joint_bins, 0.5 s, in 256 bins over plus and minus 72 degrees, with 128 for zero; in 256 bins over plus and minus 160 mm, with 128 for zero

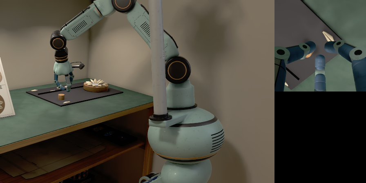R joints -33 29 92 -27 58 -51, 451 213 86, 8 -29 -95, -16 94 -30, 17, tips 0 -17 147, 14 8 146, -15 8 146. Torso joints 188. Base. Camera -804 1252 518, 60 -76 -25, -77 -63 9

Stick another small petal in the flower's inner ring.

128 130 128 128 127 126 32 128 128 128 128 128 128 128 128 128 128 128 128 128
